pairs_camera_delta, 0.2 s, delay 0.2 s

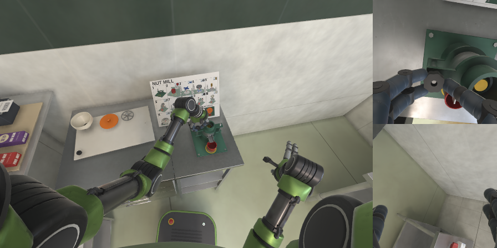R 414 151 703, 42 -21 88, 33 -87 -37, 126, tips 0 -75 146, 12 74 147, -12 74 147. L 67 21 921, 2 54 84, 97 -22 12, 18, tips 0 19 144, 12 -18 145, -12 -15 145. Base. Camera 918, 0 -55 -84

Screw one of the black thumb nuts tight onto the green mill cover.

R: position x=+0 y=+0 z=+0 thumb thumb_x=+0 thumb_y=+0 thumb_z=+0 index index_x=+0 index_y=+0 index_z=+0 middle middle_x=+0 middle_y=+0 middle_z=+0 | L: position x=+0 y=-1 z=-1 rotation rx=-0.2 ry=+34.2 rz=+51.7 grip=-15 thumb thumb_x=+0 thumb_y=-1 thumb_z=+0 index index_x=+0 index_y=+0 index_z=-1 middle middle_x=+0 middle_y=+1 middle_z=+0 | base forward=+0 left=+0 turn_left=+0.0
